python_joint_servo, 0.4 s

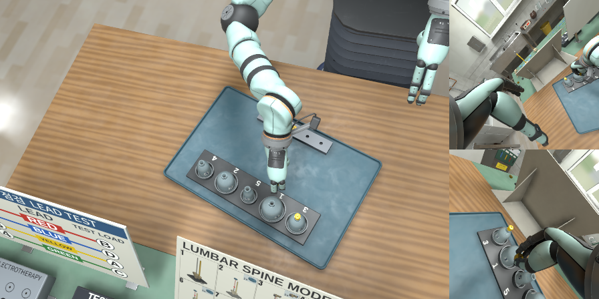R joints 54 36 -33 81 60 -86 58, 631 -188 117, -1 0 -100, 100 9 -1, 6, tips 13 31 104, 20 49 106, 5 49 105. L joints 127 49 -86 100 116 -95 109, 495 24 415, 0 0 -100, -100 0 0, 81, tips 13 10 103, 18 -89 104, 3 -90 105. Torso joints 254. Camera 991 -110 1103, -37 -21 -90, -26 96 -11
right.servo_j([0.942, 0.622, -0.582, 1.409, 1.049, -1.497, 1.007])
right.gripper.move(0.006)
right.move_thumb(0.013, 0.031, 0.104)
right.move_index(0.020, 0.049, 0.106)
right.move_middle(0.005, 0.049, 0.105)
left.servo_j([2.213, 0.848, -1.500, 1.751, 2.030, -1.666, 1.903])
left.gripper.move(0.081)
left.move_thumb(0.013, 0.010, 0.103)
left.move_index(0.018, -0.089, 0.104)
left.move_middle(0.003, -0.090, 0.105)
torso.move(0.254)

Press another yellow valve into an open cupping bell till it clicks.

right.servo_j([1.033, 0.567, -0.587, 1.160, 1.020, -1.351, 0.846])
right.gripper.move(0.000)
right.move_thumb(0.014, 0.044, 0.100)
right.move_index(0.018, 0.041, 0.103)
right.move_middle(0.005, 0.042, 0.102)
left.servo_j([2.214, 0.849, -1.499, 1.753, 2.031, -1.667, 1.904])
